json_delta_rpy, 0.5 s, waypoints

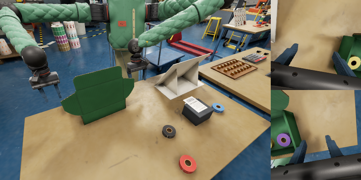R 783 -419 160, 16 7 -98, 42 -91 0, 50. L 631 30 136, 16 7 -98, 42 -91 0, 91. Base. Camera 1326 -65 611, -78 9 -62, 10 99 1

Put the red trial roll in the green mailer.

{"right": {"position": {"x": 0.6, "y": -1.1, "z": -1.0}, "rotation": {"roll": 0.0, "pitch": 0.1, "yaw": 0.0}}, "left": {"position": {"x": 184.2, "y": 99.1, "z": -0.6}, "rotation": {"roll": 1.9, "pitch": -3.7, "yaw": 0.2}, "grip": 0.85}}
